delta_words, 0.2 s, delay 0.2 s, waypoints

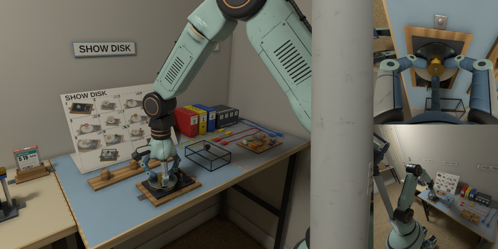R -75 426 647, 0 100 1, -24 0 97, 38, tips 0 -27 132, 23 13 132, -24 13 132. Base. Camera 464, 0 35 94, 100 0 0

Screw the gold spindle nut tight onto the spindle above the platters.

R right 0 ccw 50 close 7t500505500i496498500m504498500 B500500500
